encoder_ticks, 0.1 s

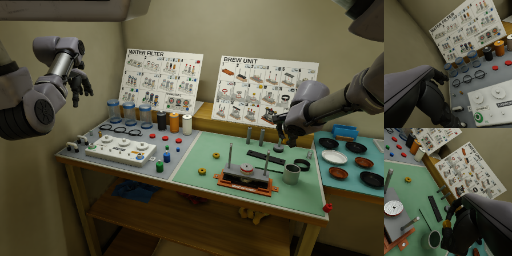R joints -51 52 105 -10 -21 53, 266 -497 162, 3 -18 -98, 100 6 2, 6, tips 15 31 108, 22 59 109, 5 45 64, -12 42 57, -28 40 52. L joints -5 -12 117 -9 -74 -5, 436 223 236, 0 0 -100, -100 0 0, 96, tips 15 12 123, 26 -105 124, 5 -106 125, -16 -106 122, -40 -102 103. Torso joints 720. Base. Camera -415 -207 569, 88 2 -47, 3 -100 1
1472,2642,3248,1935,1810,2647,6,15,31,108,22,59,109,5,45,64,-12,42,57,-28,40,52,1987,1916,3379,1948,1203,1986,96,15,12,123,26,-105,124,5,-106,125,-16,-106,122,-40,-102,103,720,0,0,2048

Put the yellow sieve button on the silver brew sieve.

1486,2556,3349,1976,1709,2520,0,16,36,106,22,54,107,5,45,63,-12,43,56,-27,40,51,1987,1916,3379,1947,1203,1986,96,15,12,123,26,-105,124,5,-106,125,-16,-106,122,-40,-102,103,720,0,0,2048
